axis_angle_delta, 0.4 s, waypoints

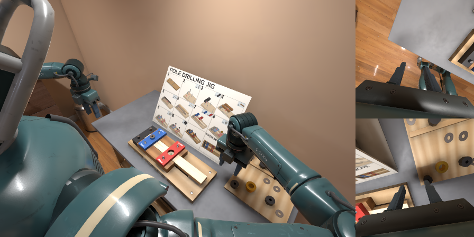R 419 -305 81, 0 0 -100, -28 -96 0, 49. L 364 305 142, -1 0 -100, 1 -100 0, 47. Base. Camera 35 -318 618, 65 37 -66, 48 -88 -2

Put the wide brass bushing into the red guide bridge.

right position: 0.0 -8.5 -1.2; rotation: -0.07 -0.11 0.99 2.3
left position: 0.0 0.0 0.0
base: 0.0 0.0 0.0
